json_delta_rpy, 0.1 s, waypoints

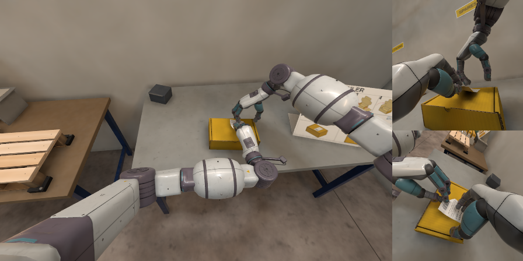R 736 -221 932, -6 -11 -99, 9 99 -12, 61, tips 21 17 153, 30 98 155, 6 99 154. L 667 -180 926, 82 6 -57, -49 -44 -75, 0, tips 21 -53 152, 29 -65 154, 6 -63 153. Base. Head 3 49. Camera 159 5 1496, 65 4 -76, 6 -100 0

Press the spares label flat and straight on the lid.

{"right": {"position": {"x": 2.0, "y": 1.5, "z": -1.2}, "rotation": {"roll": -0.1, "pitch": -0.2, "yaw": 0.3}, "thumb": {"thumb_x": -0.1, "thumb_y": -1.1, "thumb_z": 0.1}, "index": {"index_x": 0.0, "index_y": 0.2, "index_z": 0.0}, "middle": {"middle_x": 0.0, "middle_y": 0.7, "middle_z": 0.4}}, "left": {"position": {"x": 2.0, "y": 0.0, "z": 3.4}, "rotation": {"roll": 0.4, "pitch": 0.3, "yaw": -0.2}, "thumb": {"thumb_x": 2.1, "thumb_y": -12.6, "thumb_z": -4.4}, "index": {"index_x": -0.5, "index_y": 11.2, "index_z": -4.4}, "middle": {"middle_x": -0.1, "middle_y": 2.5, "middle_z": -0.7}}, "base": {"forward": 0.0, "left": -0.5, "turn_left": 0.0}, "head": {"pan": -0.3, "tilt": -0.1}}
